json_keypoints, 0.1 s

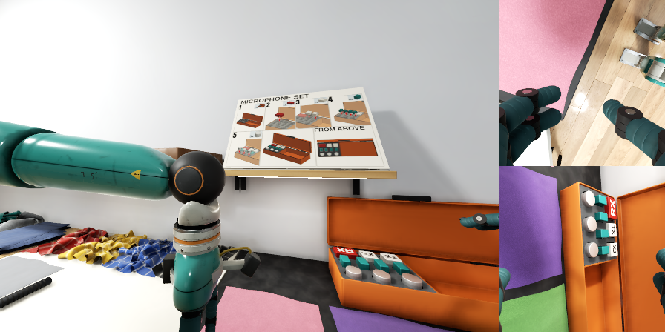R 506 -269 204, 71 31 -63, 66 -2 75, 126, tips 0 -75 146, 12 74 147, -12 74 147. L 390 146 101, 0 0 -100, -94 -34 0, 37, tips 0 28 145, 12 -27 147, -12 -26 146. Base. Head 15 0. Camera 195 23 352, 97 26 0, 26 -97 0
{"right": {"points": [420.3, -306.3, 279.4, 457.3, -267.7, 149.5, 554.4, -270.0, 258.6], "thumb": [0.0, -74.9, 145.6], "index": [11.5, 73.8, 146.7], "middle": [-11.5, 73.8, 146.7]}, "left": {"points": [390.2, 146.2, 221.1, 362.8, 136.7, 101.2, 416.6, 155.9, 101.0], "thumb": [0.0, 27.7, 145.5], "index": [11.5, -26.6, 146.6], "middle": [-11.5, -26.3, 146.5]}, "base": [0.0, 0.0, 0.000], "head": [0.262, 0.000]}

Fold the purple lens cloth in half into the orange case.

{"right": {"points": [416.9, -313.1, 271.7, 445.5, -285.2, 137.0, 548.6, -275.6, 240.1], "index": [11.5, 73.6, 146.8], "middle": [-11.5, 73.6, 146.8]}, "left": {"points": [390.0, 146.2, 220.5, 362.4, 136.7, 100.6, 416.4, 155.9, 100.4], "thumb": [0.0, 27.8, 145.4], "index": [11.5, -26.8, 146.6], "middle": [-11.5, -26.0, 146.4]}, "base": [0.1, -0.2, 0.000], "head": [0.264, 0.002]}
